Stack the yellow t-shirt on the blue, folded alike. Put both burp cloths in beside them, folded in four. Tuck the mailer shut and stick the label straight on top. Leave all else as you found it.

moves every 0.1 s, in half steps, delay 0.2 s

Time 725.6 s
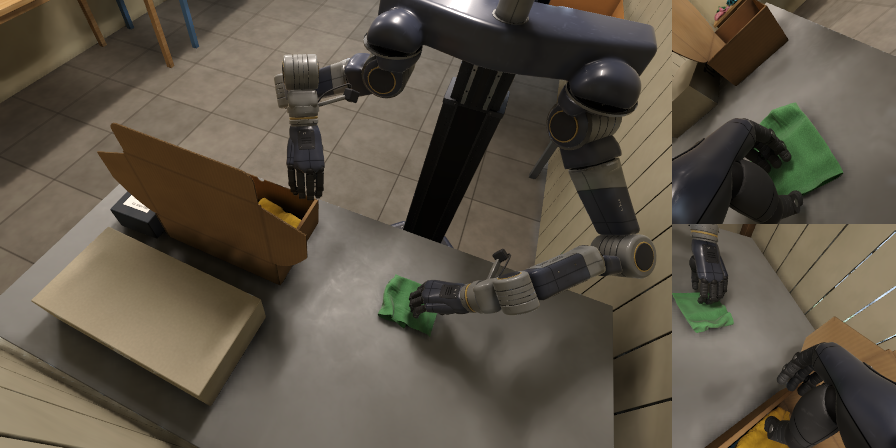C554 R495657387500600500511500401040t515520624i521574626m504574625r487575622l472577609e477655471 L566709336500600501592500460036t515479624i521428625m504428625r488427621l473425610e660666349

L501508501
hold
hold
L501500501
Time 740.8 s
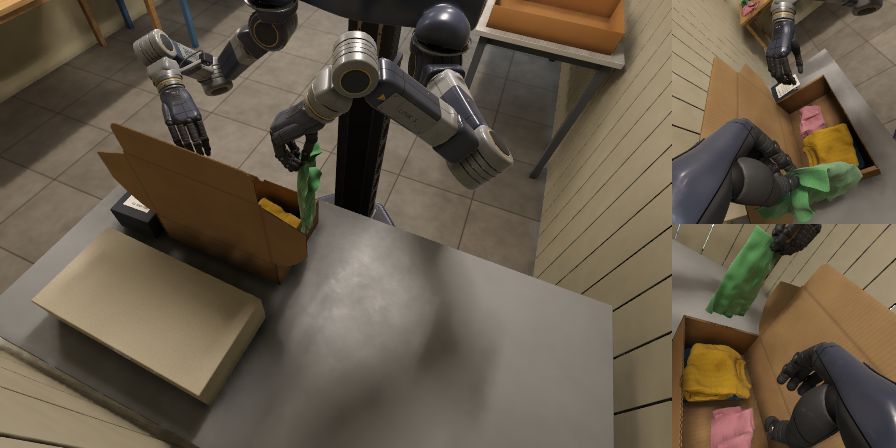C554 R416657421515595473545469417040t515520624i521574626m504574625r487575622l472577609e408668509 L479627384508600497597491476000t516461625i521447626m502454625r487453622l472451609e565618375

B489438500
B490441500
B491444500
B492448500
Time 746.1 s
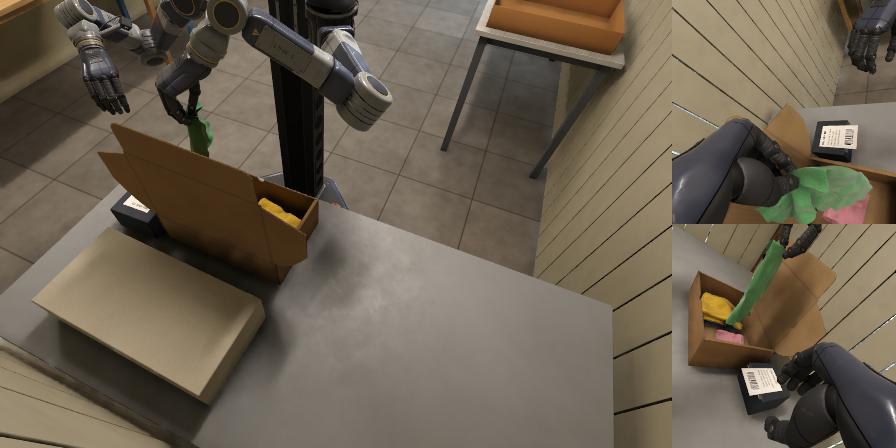C554 R366657453515595473545469417040t515520624i521574626m504574625r487575622l472577609e354668543 L427627407494600497593507537000t517461625i521447626m502454625r487453622l472451609e521618410

L499500489495470506500
L499502489495470506500e501482501
L499502489493470505500
L499502489493470505500
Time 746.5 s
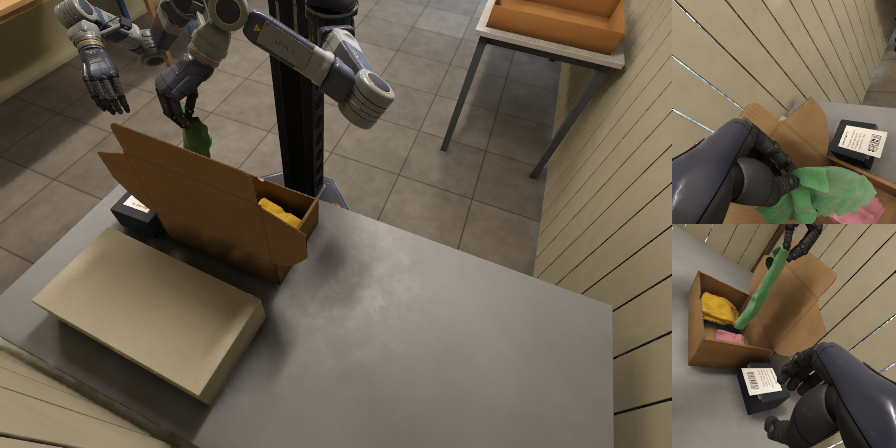C554 R366657453515595473545469417040t515520624i521574626m504574625r487575622l472577609e354669543 L426627403490599492581513557000t517461625i521447626m502454625r487453622l472451609e522616411

L498502490495470506500
L499502489495470506500
L499502489493470505500
L497500489493470505500
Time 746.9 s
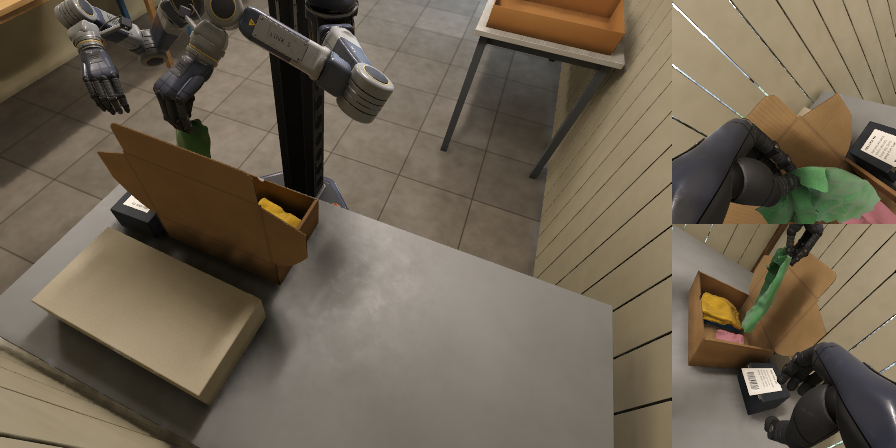C554 R366657453515595473545469417040t515520624i521574626m504574625r487575622l472577609e354668543 L426628400489598485565518574000t517461625i521447626m502454625r487453622l472451609e520613410

L498502487495470506500
L499502489495470506500
L499506489493472505500e479486497
L498520493495484503500e491496498
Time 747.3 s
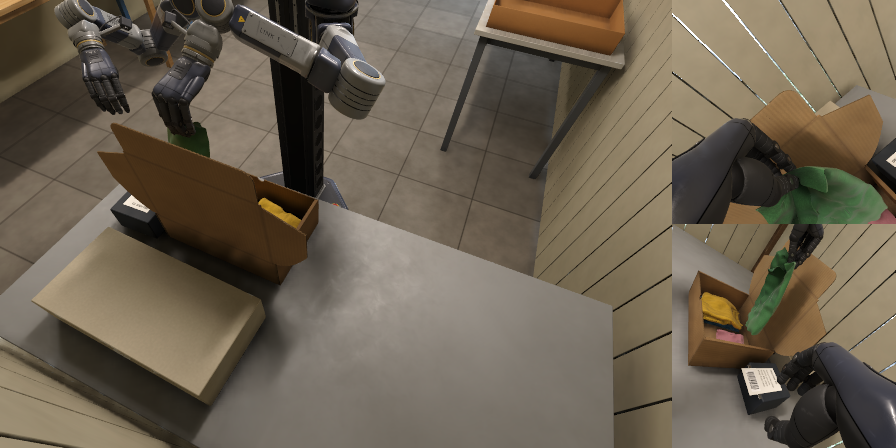C554 R366657453515595473545469417040t515520624i521574626m504574625r487575622l472577609e354668543 L425629396489597478543525587000t517461625i521447626m502454625r487453622l472451609e515610410

L500538497495496503500
L501546499495500503500
L501548499496500502500
L501548499496500502500
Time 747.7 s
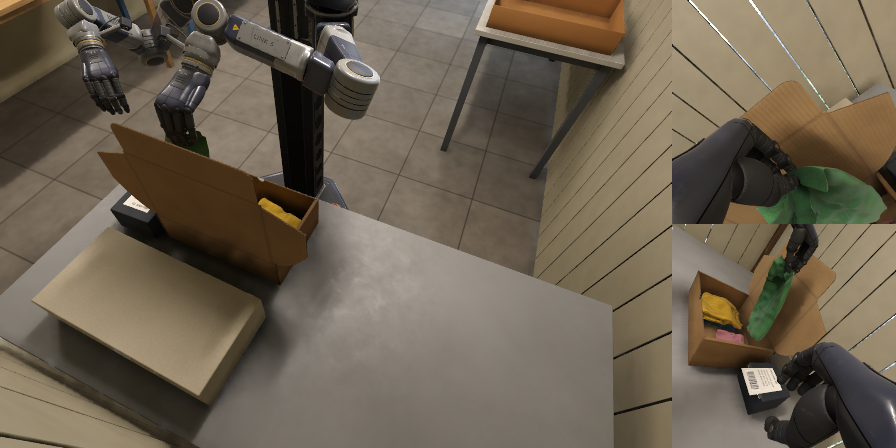C554 R366657453515595473545469417040t515520624i521574626m504574625r487575622l472577609e354668543 L424636395488596473539529588000t517461625i521447626m502454625r487453622l472451609e514612409

L501546499495500503500e507522501
L501546499495500503500
L503544500495500503500
L504534504495500503500
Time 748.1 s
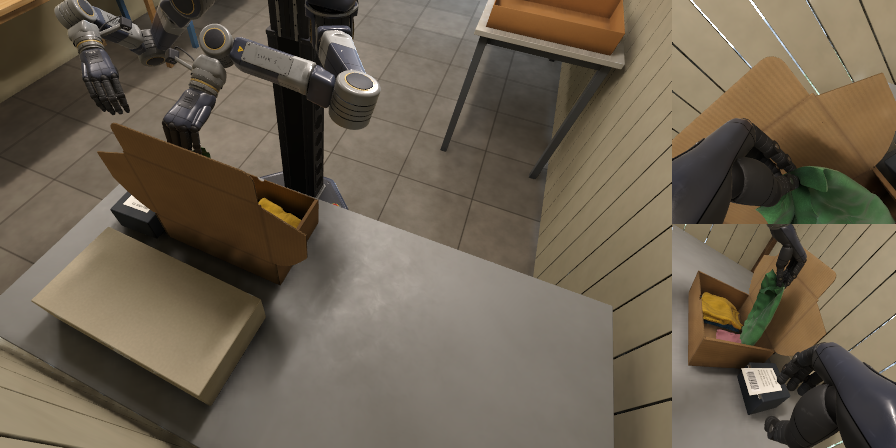C554 R366657453515595473545469417040t515520624i521574626m504574625r487575622l472577609e354668543 L424647394487594470538533587000t517461625i521447626m502454625r487453622l472451609e516618409

L506524508495500503500
L506520511494500500500
L506518511494500500500
L505518512495500503500e501508501
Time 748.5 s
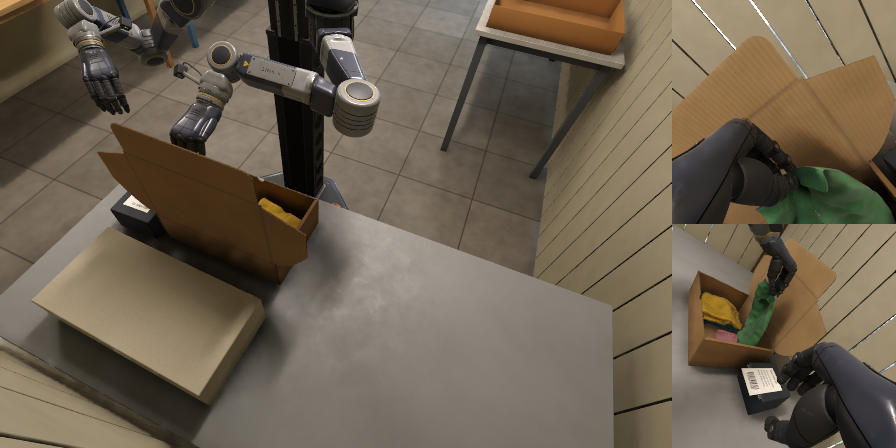C554 R366657453515595473545469417040t515520624i521574626m504574625r487575622l472577609e354668543 L424653395485593466537537585000t517461625i521447626m502454625r487453622l472451609e516622410

L506518511495500503500e501504501
L509512516
L511508523499500501500
L513506525
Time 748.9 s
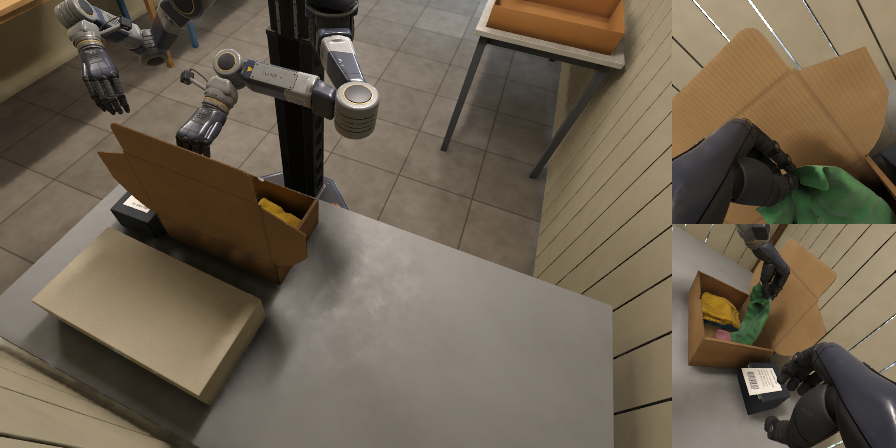C554 R366657453515595473545469417040t515520624i521574626m504574625r487575622l472577609e354668543 L426657399484591463537541583000t517461625i521447626m502454625r487453622l472451609e517624410

L513508525
L511508523
L511506523497500500500
L513506525
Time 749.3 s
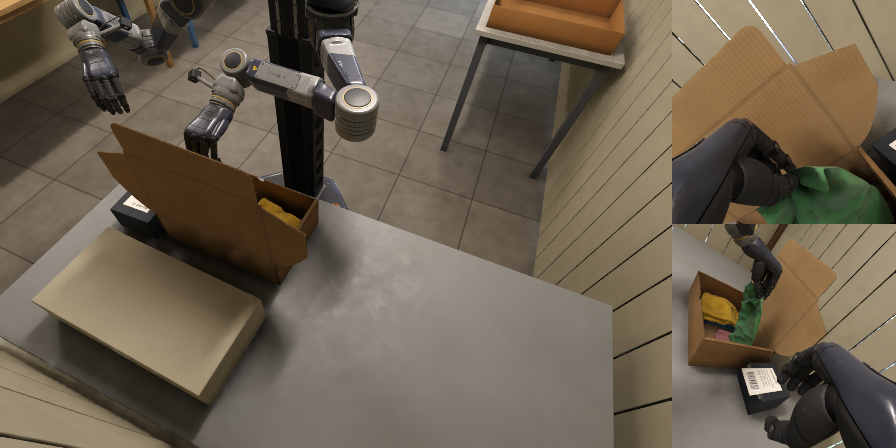C554 R366657453515595473545469417040t515520624i521574626m504574625r487575622l472577609e354668543 L428659403483591462537541583000t517461625i521447626m502454625r487453622l472451609e517626410

L513508525e497504500
L511514523503500500500e497500500
L510516519505500497500e497506500
L506510511e496508502
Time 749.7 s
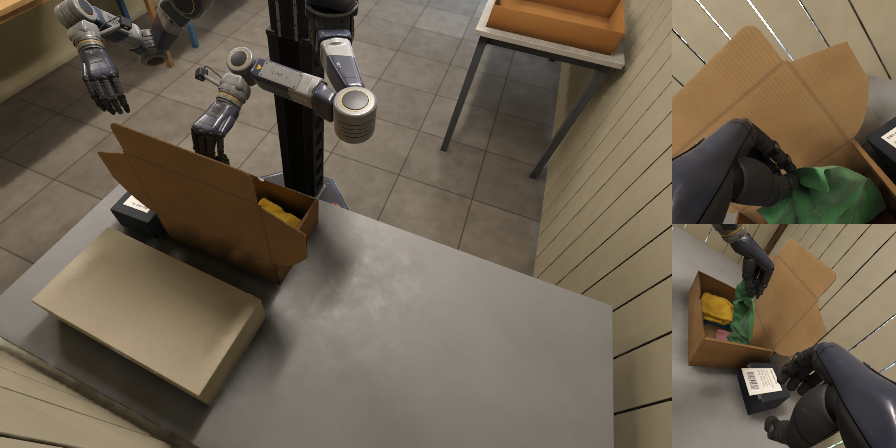C554 R366657453515595473545469417040t515520624i521574626m504574625r487575622l472577609e354668543 L430661409483591463537541583000t517461625i521447626m502454625r487453622l472451609e516627410

Le500502500
hold
hold
hold
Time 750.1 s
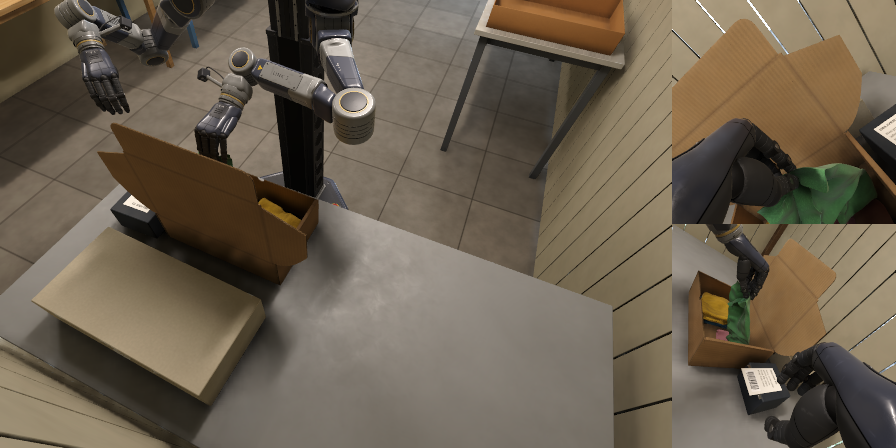C554 R366657453515595473545469417040t515520624i521574626m504574625r487575622l472577609e354668543 L430662409484592464537540584000t517461625i521447626m502454625r487453622l472451609e516627410

hold
L505508510503500500500
L508516518507500498500
L511520521507500498500
L510518519505500497500
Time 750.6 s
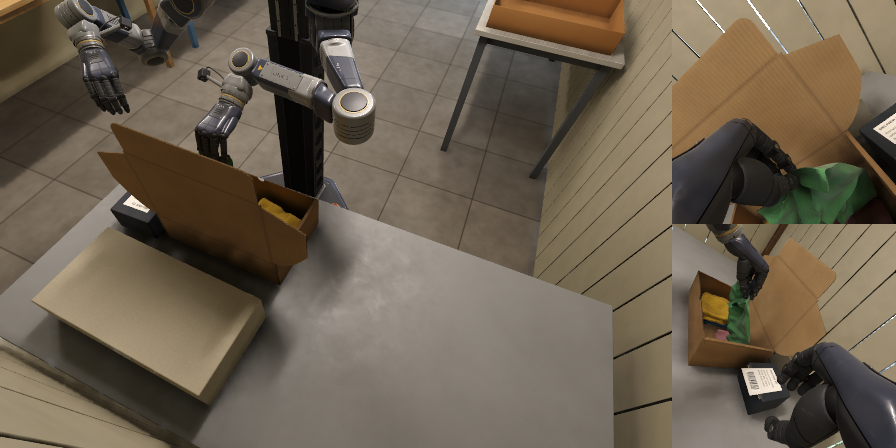C554 R366657453515595473545469417040t515520624i521574626m504574625r487575622l472577609e354668543 L431664411485593466538537585000t517461625i521447626m502454625r487453622l472451609e516629410

L506510511
hold
hold
hold
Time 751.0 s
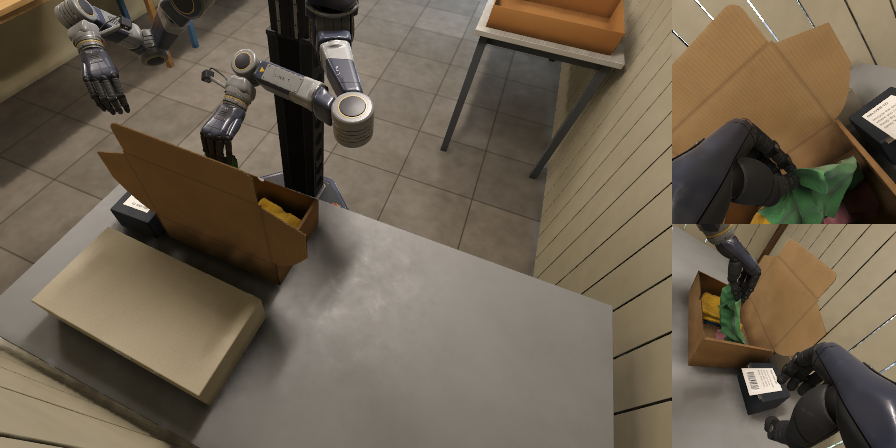C554 R366657453515595473545469417040t515520624i521574626m504574625r487575622l472577609e354668543 L432667414486594468538535586000t517461625i521447626m502454625r487453622l472451609e516630410

hold
hold
hold
hold
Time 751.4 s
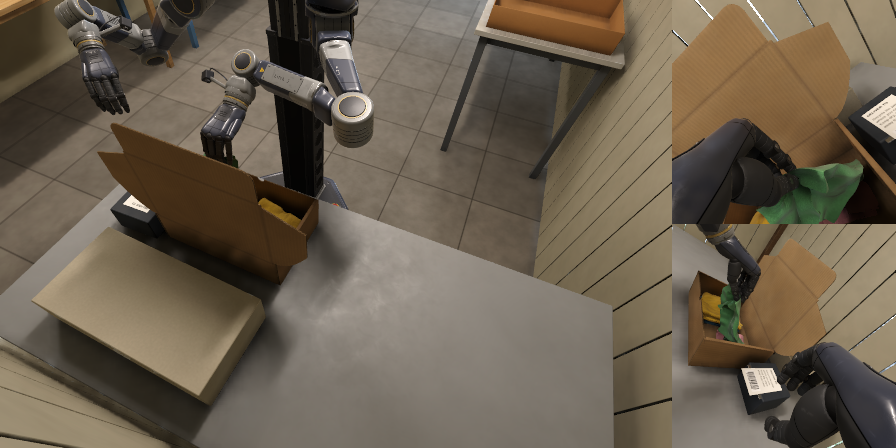C554 R366657453515595473545469417040t515520624i521574626m504574625r487575622l472577609e354668543 L432667414486594468538535586000t517461625i521447626m502454625r487453622l472451609e516630410

hold
hold
hold
hold
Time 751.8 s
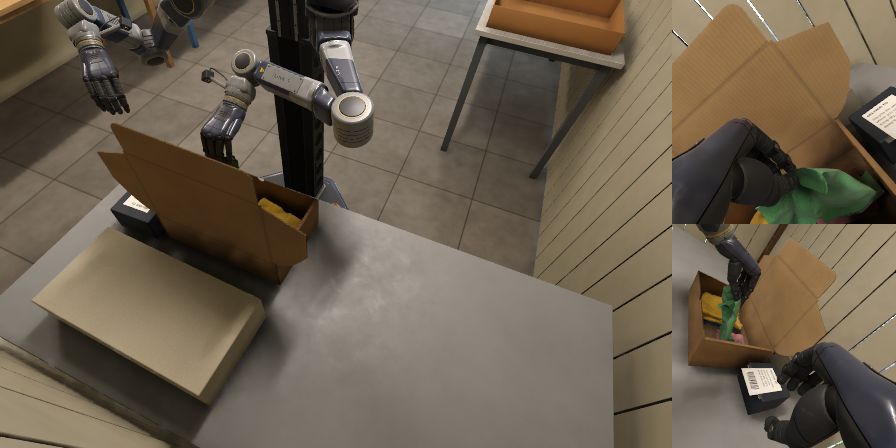C554 R366657453515595473545469417040t515520624i521574626m504574625r487575622l472577609e354668543 L432667414486594468538535586000t517461625i521447626m502454625r487453622l472451609e516630410

hold
hold
hold
hold
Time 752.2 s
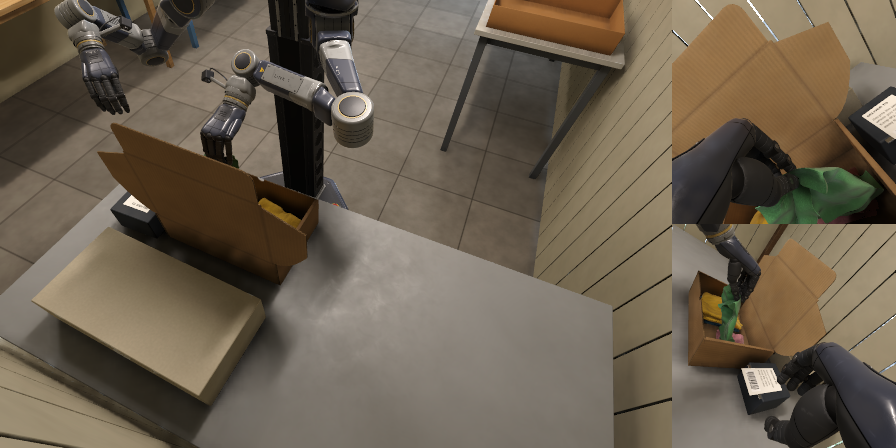C554 R366657453515595473545469417040t515520624i521574626m504574625r487575622l472577609e354668543 L432667414486594468538535586000t517461625i521447626m502454625r487453622l472451609e516630410

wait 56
L505508507507500498500
L509516511511498497500
L510520509512498495500e507504501
L510520509512500495500
L510518509512500495500
